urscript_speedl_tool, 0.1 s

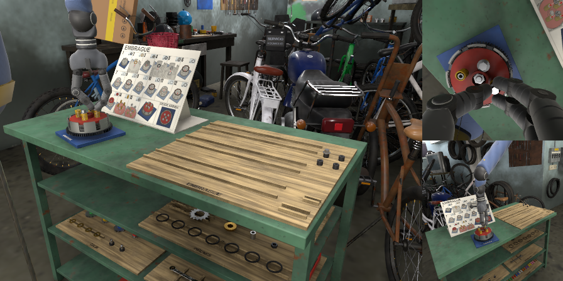R -382 291 1052, 0 100 1, 96 0 27, 0, tips 0 -12 176, 15 9 177, -15 10 177. Base. Camera 403, 0 37 93, 100 0 0

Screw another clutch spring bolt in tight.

speedl(in_tool([0.007, -0.003, 0.009, -0.01, -0.01, 1.94]), a=5)
rq_move(255)
set_thumb([0.000, 0.000, 0.000])
set_index([0.000, 0.000, 0.000])
set_middle([0.000, 0.000, 0.000])
set_base([0.000, 0.000, 0.00])
